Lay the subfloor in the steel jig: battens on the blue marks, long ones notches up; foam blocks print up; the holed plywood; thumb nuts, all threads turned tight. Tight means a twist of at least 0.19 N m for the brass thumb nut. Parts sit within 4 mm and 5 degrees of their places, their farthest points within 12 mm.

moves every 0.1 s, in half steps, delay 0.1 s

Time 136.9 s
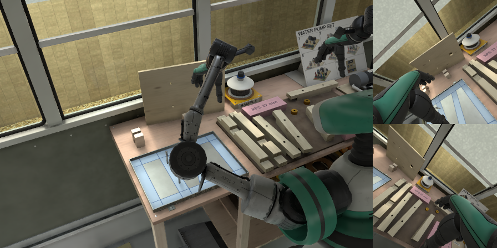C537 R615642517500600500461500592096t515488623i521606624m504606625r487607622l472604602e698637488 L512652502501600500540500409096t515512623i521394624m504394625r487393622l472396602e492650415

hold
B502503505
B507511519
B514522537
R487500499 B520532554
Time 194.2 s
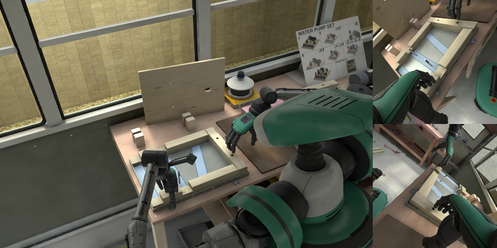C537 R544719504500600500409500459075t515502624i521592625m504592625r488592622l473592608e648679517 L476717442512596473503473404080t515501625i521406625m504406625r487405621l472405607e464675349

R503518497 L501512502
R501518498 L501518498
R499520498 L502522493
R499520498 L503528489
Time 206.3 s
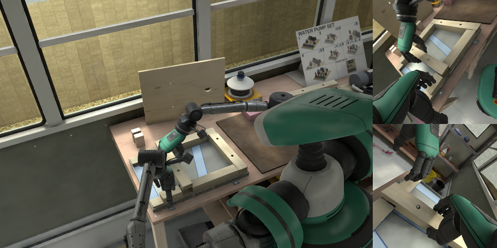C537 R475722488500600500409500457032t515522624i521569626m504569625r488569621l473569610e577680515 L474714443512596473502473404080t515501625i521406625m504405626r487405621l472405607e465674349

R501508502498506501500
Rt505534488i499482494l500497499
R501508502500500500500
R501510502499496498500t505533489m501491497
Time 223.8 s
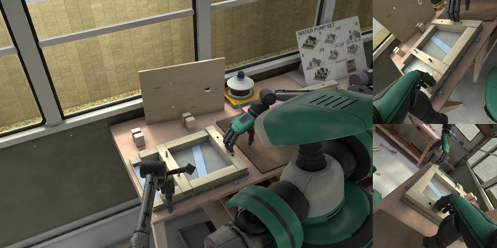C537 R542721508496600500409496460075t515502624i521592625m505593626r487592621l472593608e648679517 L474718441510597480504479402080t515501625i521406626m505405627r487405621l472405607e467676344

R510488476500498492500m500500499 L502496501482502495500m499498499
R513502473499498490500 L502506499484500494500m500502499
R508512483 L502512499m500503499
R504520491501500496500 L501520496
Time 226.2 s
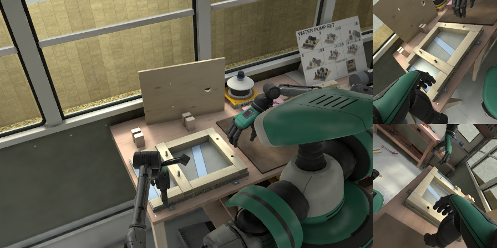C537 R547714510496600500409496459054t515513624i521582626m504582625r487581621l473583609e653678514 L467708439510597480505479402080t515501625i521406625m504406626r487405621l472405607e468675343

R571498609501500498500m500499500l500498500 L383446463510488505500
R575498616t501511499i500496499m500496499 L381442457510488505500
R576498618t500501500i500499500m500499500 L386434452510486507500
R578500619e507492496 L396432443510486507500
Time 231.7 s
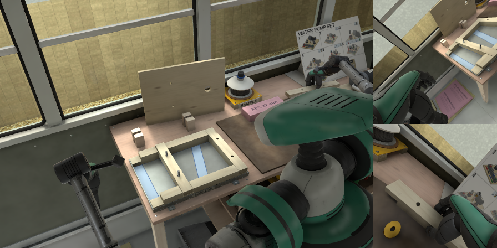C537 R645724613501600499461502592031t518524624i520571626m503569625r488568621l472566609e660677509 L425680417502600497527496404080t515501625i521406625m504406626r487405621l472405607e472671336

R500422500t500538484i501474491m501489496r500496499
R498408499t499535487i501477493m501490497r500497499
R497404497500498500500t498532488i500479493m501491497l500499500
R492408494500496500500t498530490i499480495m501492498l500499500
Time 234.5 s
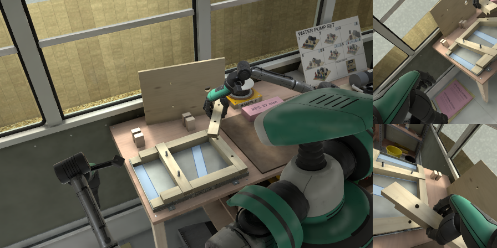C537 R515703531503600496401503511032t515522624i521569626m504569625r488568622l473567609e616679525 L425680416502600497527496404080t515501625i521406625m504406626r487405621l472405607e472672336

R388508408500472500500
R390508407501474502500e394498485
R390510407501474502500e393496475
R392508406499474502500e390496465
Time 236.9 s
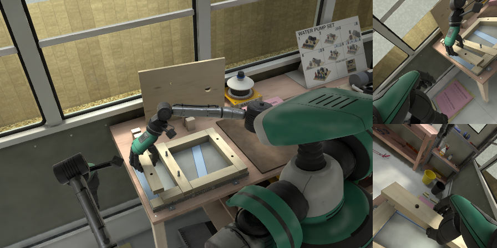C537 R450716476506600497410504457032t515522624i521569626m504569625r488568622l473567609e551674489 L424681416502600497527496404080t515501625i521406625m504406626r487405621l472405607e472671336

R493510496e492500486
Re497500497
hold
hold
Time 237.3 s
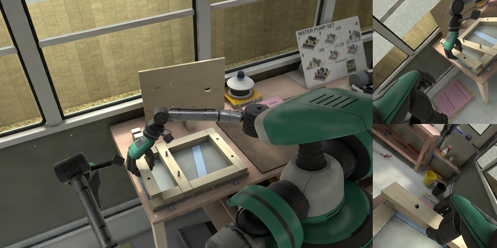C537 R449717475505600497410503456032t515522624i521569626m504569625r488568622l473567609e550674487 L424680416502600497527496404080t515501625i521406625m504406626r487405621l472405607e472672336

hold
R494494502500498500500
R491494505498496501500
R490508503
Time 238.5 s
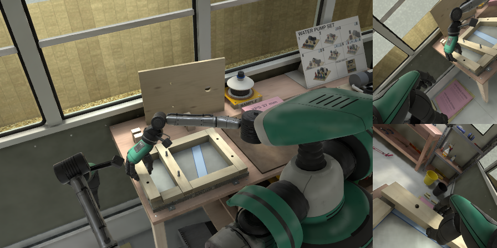C537 R448724476505600499411504454032t515522624i521569626m504569625r488568622l473567609e549677484 L424680416502600497527496404080t515501625i521406625m504406626r487405621l472405607e472672336

R511502501502500501500
R507502502
R502502499
Rm501493498
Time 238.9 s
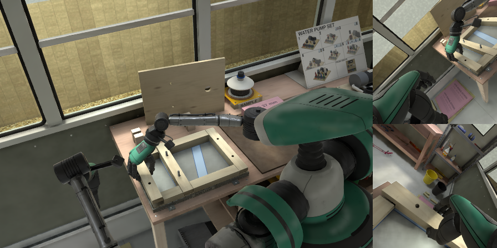C537 R449724477504600500411504454032t515522624i521569626m504569625r487568622l473567609e550677487 L424680416502600497527496404080t515501625i521406625m504406626r487405621l472405607e472672336

R500502500
Ri499482494
Rt500532489m500493498
hold
R502504499t501533488i500481494
R502508499501500502500t501535487m500492498r500495498
R501512502i500480494
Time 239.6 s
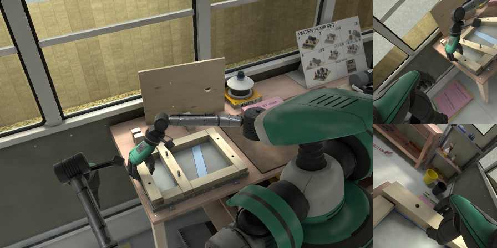C537 R449725476504600500411503454032t515523624i521570626m504569625r487568622l473567609e551678487 L425680416502600497527496404080t515501625i521406625m504406626r487405621l472405607e472672336

R501516502499498502500
R500516500t500518496i500490498m500496499r500497500l500499500
Rt500499500i499500500m501500500r500500501l500499500
Ri500501500m500501500r500501500l500501500
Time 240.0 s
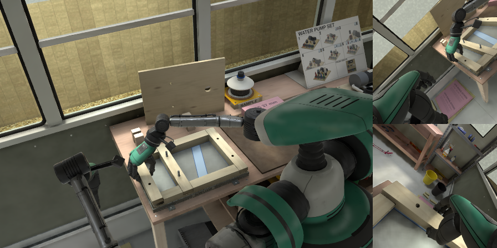C537 R449726477502600500412502453033t515522624i521570626m504569625r487569622l473568610e551678487 L425680416502600497527496404080t515501625i521406625m504406626r487405621l472405607e472672336

Rt500499500i500502500m500502500r500502500l500502500
R501506502t500499500i500502500m500502500r500503500l500503500
Rt500498500i500503500m500503500r500503500l500504500
Rt500495500i500506500m500506500r500507500l500510500
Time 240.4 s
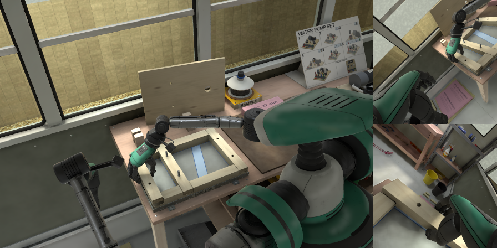C537 R449727477503600500412502453038t515519624i521573626m504572626r487572622l473570610e551679488 L425680416502600497527496404080t515501625i521406625m504406626r487405621l472405607e472672336

Rt500497500i500504500
Rm500503500
hold
R502484499t500501500
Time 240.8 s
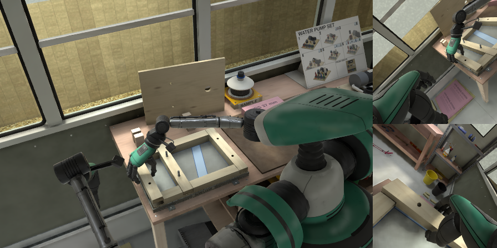C537 R449727477503600500412502453046t515516624i521577626m504577626r487577622l473579610e551679488 L424680416502600497527496404080t515501625i521406625m504406626r487405621l472405607e472672336

R502458499
R508448493
R521462486500504500500e523476535
R537480477502506499500
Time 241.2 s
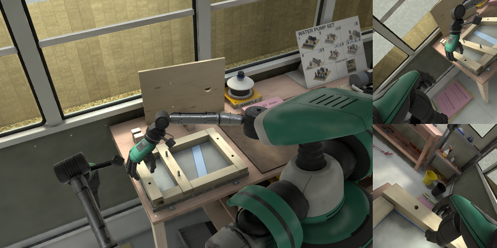C537 R451720475502600500411502454045t515517624i521577626m504577626r487577622l473579610e553675491 L424680416502600497527496404080t515501625i521406625m504406626r487405621l472405607e472672336

R549486469502506501500
R553486466501506502500
R547486470500506500500
R533490478
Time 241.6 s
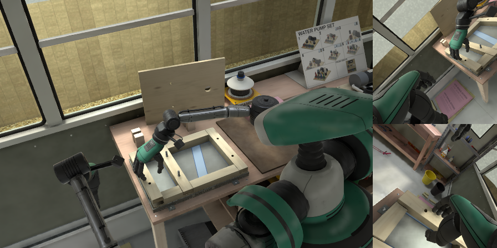C537 R459717470501600501409502458045t515517624i521577626m504577626r487577622l473579610e561673502 L425680416502600497527496404080t515501625i521406625m504406626r487405621l472405607e472671336

hold
hold
R500500500500500500500
hold
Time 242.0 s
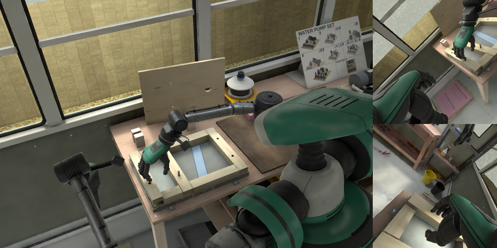C537 R462716468502600501409502459045t515517624i521577626m504577626r487577622l473579610e562672503 L424680416502600497527496404080t515501625i521406625m504406626r487405621l472405607e472671336

hold
R498508501
R497520503
R497530503
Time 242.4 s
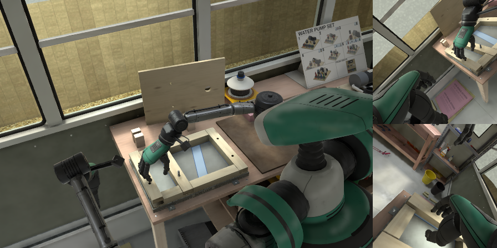C537 R462717468502600501409502459045t515517624i521577626m504577626r487577622l473579610e562673503 L425680416502600497527496404080t515501625i521406625m504406626r487405621l472405607e472671336

R499530502
R500528500
R501532502
R501560502e499520498
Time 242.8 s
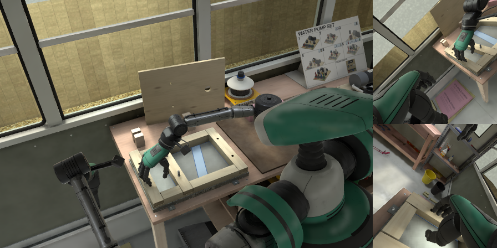C537 R461721468500600501409500459044t515517624i521576625m504575625r487577622l473579610e562676503 L425680416502600497527497404080t515501625i521406625m504406626r487405621l472405607e472671336

R501584504m500502501
R503582503m500503501
R494504502499500498500r501499500
Ri502504503m500506503
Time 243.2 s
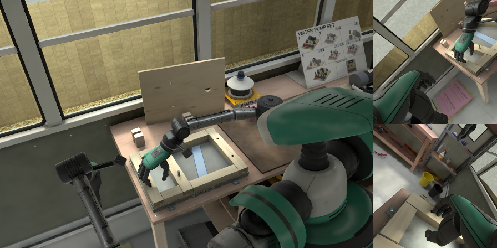C537 R461723468494600499409494459041t515517624i520574623m504573623r487577622l473579610e564677504 L426679416501600497527497404080t515501625i521406625m504406626r487405621l472405607e472671336

R490504501i502503502m500505502
Ri500501500m500501500
hold
R502506501m500499500
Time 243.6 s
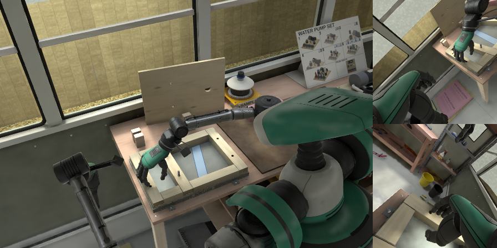C537 R460722468496600499409495459045t515517624i521576626m504578626r488577622l473579610e563677504 L425680416502600497527496404080t515501625i521406625m504406626r487405621l472405607e472671336

R501502502i500502500m500499500r500501500
R500490500
R500474500e499478498
R500460500m500499500
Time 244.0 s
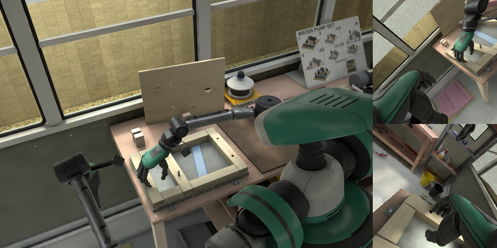C537 R460721468497600499409497459046t515517624i521578625m504577625r488577622l473579610e563676503 L424680416502600497527496404080t515501625i521406625m504406626r487405621l472405607e472671336

R502458499i500499500
R501464498
R500470500
R500474500
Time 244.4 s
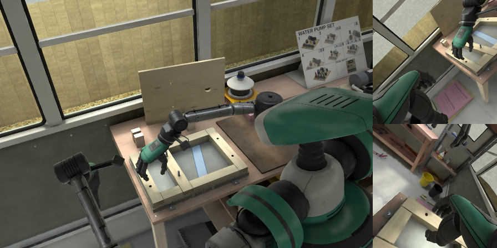C537 R460713468497600499409497459045t515517624i521577625m504577625r488577622l473579610e562672503 L425680416502600497527496404080t515501625i521406625m504406626r487405621l472405607e472671336

R502476499
R502482499
hold
hold
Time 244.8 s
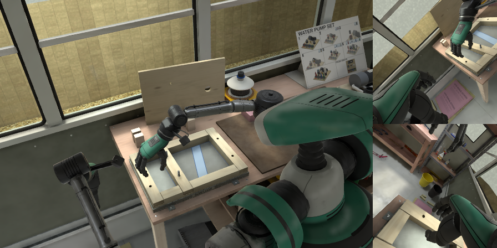C537 R460710468497600499409497459045t515517624i521577625m504577625r488577622l473579610e562670503 L425680416502600497527496404080t515501625i521406625m504406626r487405621l472405607e472671336

hold
B500502496
B501507484
B502514466
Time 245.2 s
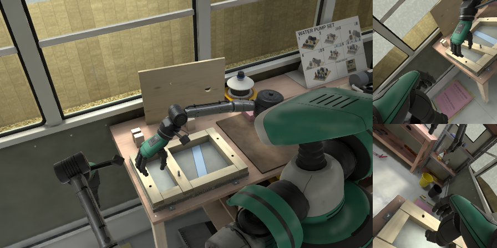C537 R461710470497600499408497461045t515517624i521577625m504577625r488577622l473579610e563670503 L424680418502600497525496403080t515501625i521406625m504406626r487405621l472405607e470671337

B504521449
B505526437
B505529430
B505529428
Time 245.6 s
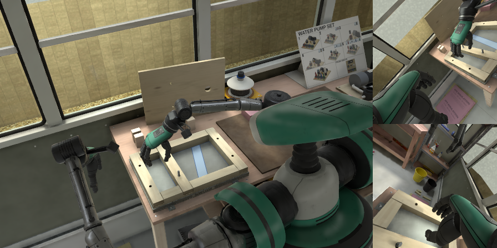C537 R464710484497600500403497476045t515517624i521577625m504577625r488577622l473579610e571670500 L420680439501600497509496400080t515501625i521406625m504406626r487405621l472405607e453671352

B505528431
B505524439
B503519453
B502512470
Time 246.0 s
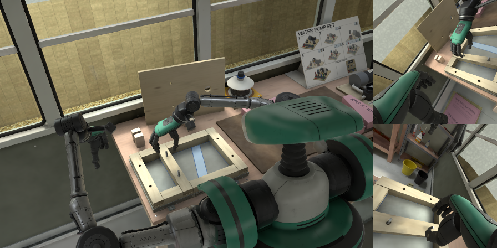C537 R471710499497600500400497493045t515517624i521577625m504577625r488577622l473579610e579670496 L420680462501600496492496400080t515501625i521406625m504406626r487405621l472405607e437671370

hold
hold
hold
hold
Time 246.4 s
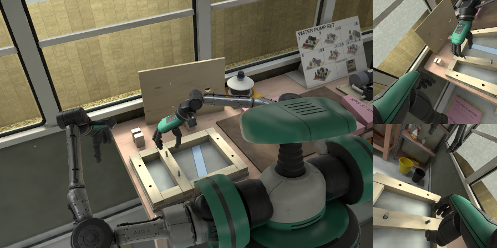C537 R472710500497600500400497495045t515517624i521577625m504577625r488577622l473579610e580670495 L420680464501600496490496401080t515501625i521406625m504406626r487405621l472405607e435671373

hold
R521500507t500499500i500501500m500501500r500501500l500501500
R548502513t500498500m500502500r500502500l500502500
R584502524500498500500
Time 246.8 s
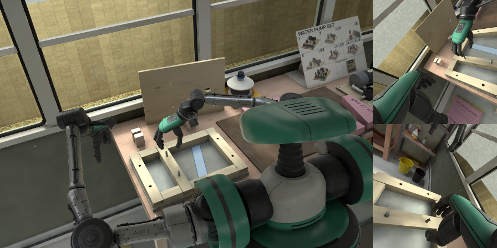C537 R476710501497600501400497495046t515516624i521577625m504577625r488578622l473580610e584671497 L420680464501600496490496401080t515501625i521406625m504406626r487405621l472405607e435671373

R609504531i500501500e602508529
R628504540499498498500e621508523
R637506542498498499500e627510513
R641504540498496499500e628514503
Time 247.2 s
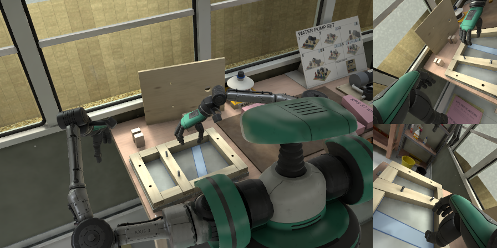C537 R500711508497600501400497494048t515515624i521578625m504579625r488579622l473581610e607673502 L420680465501600496490496401080t515501625i521406625m504406626r487405621l472405607e435671373

R641506540e624516491
R641506542e620514482
R641504542499498498500e614512471
R643506542499496498500e606512465
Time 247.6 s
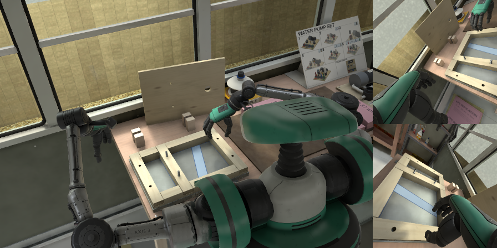C537 R528712517497600501400497492048t515515624i521578625m504579625r488579622l473581610e632676498 L420680464501600496490496401080t515501625i521406625m504406626r487405621l472405607e435671373

R643504542499496498500e602508456
R643508542e592506452
R641504542499498498500e583502449
R641506542499496498500e574502447
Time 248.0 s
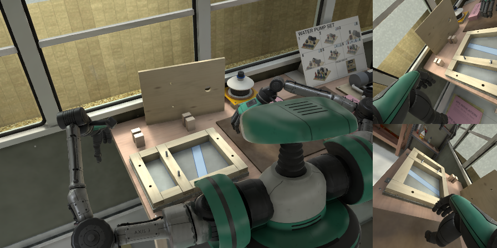C537 R556713525498600501400498490048t515515624i521578625m504579625r488579622l473581610e652677489 L420680464501600496490496401080t515501625i521406625m504406626r487405621l472405607e435671373

R641504542499496498500e566500448
R641506542e553498453
R641506542499498498500e545498456
R641504542499498498500e536498460
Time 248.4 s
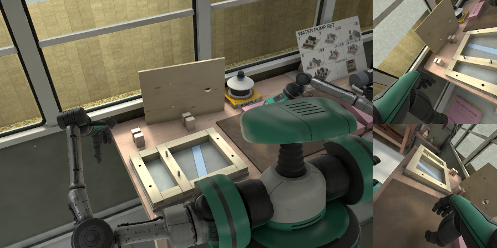C537 R584714533499600500401499488048t515515624i521578625m504579625r488579622l473581610e664677479 L420680464501600496490496401080t515501625i521406625m504406626r487405621l472405607e435671373

R643506542499496498500e528498467
R641506540e520498475
R639506541e513496486
R632508539501498498500e507498490
